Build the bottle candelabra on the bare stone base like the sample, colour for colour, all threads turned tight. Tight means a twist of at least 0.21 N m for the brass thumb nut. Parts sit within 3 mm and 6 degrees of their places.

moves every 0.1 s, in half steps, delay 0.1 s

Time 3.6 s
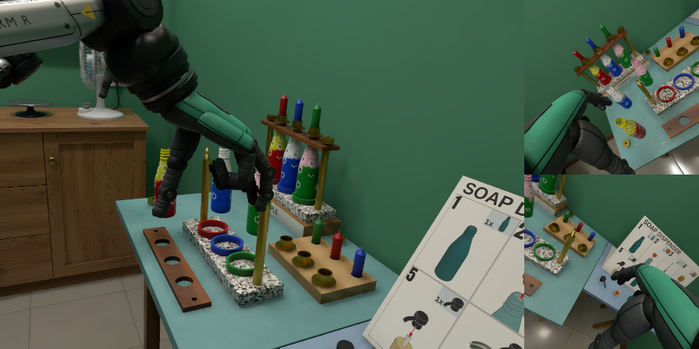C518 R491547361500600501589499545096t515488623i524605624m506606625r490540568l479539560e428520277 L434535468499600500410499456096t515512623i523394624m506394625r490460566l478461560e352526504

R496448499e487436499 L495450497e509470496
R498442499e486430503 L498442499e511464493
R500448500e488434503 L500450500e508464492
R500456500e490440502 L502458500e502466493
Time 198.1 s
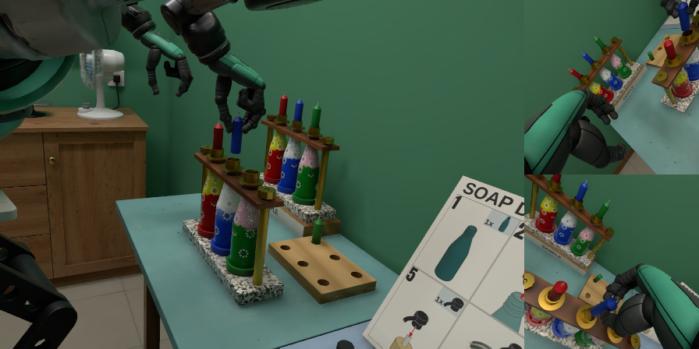C518 R492541438503600502589496546012t515532624i523560625m506559625r489542556l478542551e505483348 L446536498501600501400501493039t515480625i524426625m506426625r490459566l478461559e337489499

R495508497
R500508498
R500510500
R500510500
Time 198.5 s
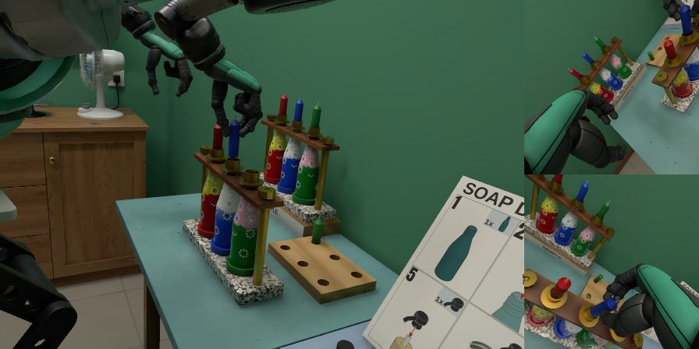C518 R492543438504600504589495545012t515532624i523560625m506559625r489542556l478542551e505484348 L446536498501600501400501493039t515480625i524426625m506426625r490459566l478461559e337489499

R500510500
R500508500501500498500
R500508500
R500510500500500500500
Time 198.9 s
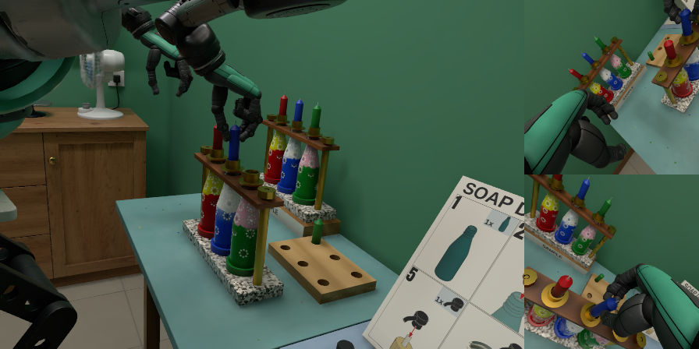C518 R492545438505600504589494545012t515532624i523560625m506559625r489542556l478542551e506485349 L446536498501600501400501493039t515480625i524426625m506426625r490459566l478461559e337489499

R500510500
R500510500
R500510500
R500508500e500496500
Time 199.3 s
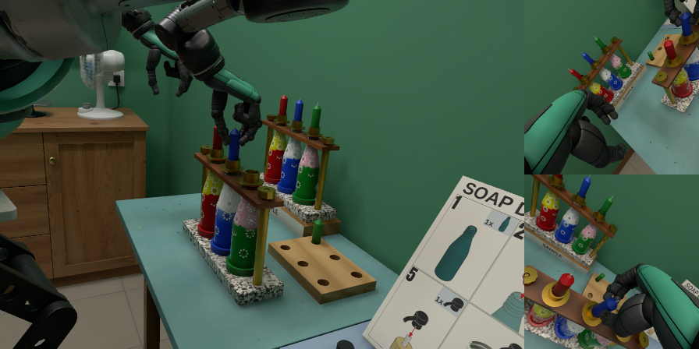C518 R492547438504600504589495545012t515532624i523560625m506559625r489542556l478542551e506486349 L446536498501600501400501493039t515480625i524426625m506426625r490459566l478461559e337489499

R500504500
Rt500511497i499493498m500496499
hold
hold
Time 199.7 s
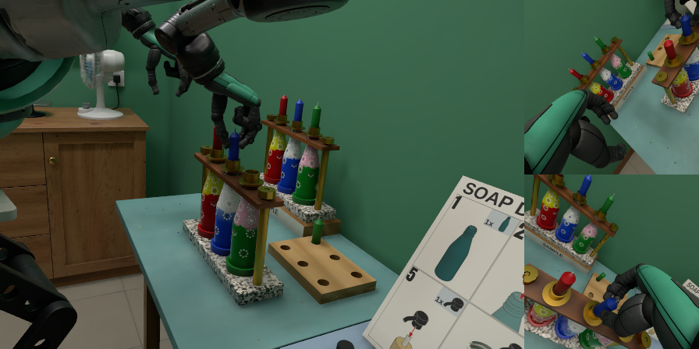C518 R492548438504600504589494545012t515532624i523560625m506559625r489542556l478542551e506485349 L446536498501600501400501493039t515480625i524426625m506426625r490459566l478461559e337489499

Rt501506499i500496499m500498499
R500498498t501500500i499500500m500500499
Rt501499500i500501500m500501500
R500496500t500498500i500502500m500502500
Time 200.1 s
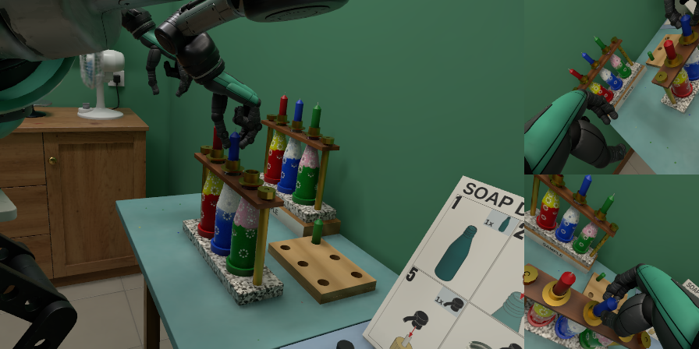C518 R492548438504600504589495545014t515532624i524561625m506559625r489542556l478542551e506485349 L446536498501600501400501493039t515480625i524426625m506426625r490459566l478461559e337489499

Rt500498500i500502500m500502500
R500492500t500497500i500503500m500503500
R500476500t500493500i500507500m500509500r500500503l501498502
R500458500t500494500r500499504l501498503
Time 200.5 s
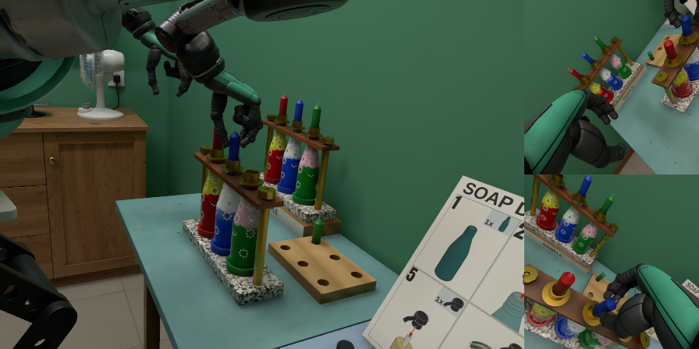C518 R492547438504600504589495545020t515528624i523564625m506562625r489542556l478542551e505485349 L446536498501600501400501493039t515480625i524426625m506426625r490459566l478461559e337489499

R502444500i500505500m500507500r501497504l501498504
R506440501r500499505l500499505
R518448508r500499505
R532466513r500500504l500500503e495488497
